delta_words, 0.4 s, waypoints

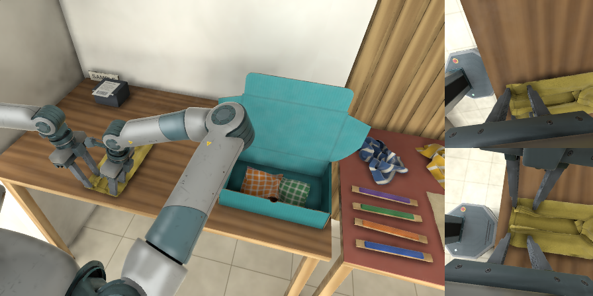R -333 822 633, -23 97 6, 27 0 96, 45. L -429 823 663, 24 97 -6, 27 -1 96, 45. Base. Camera 840, 2 70 71, 100 -3 0

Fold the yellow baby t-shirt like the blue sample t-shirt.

R down 4 near 1 tipnear 1 close 5 L down 4 near 1 tipaway 0 close 5 B500500500
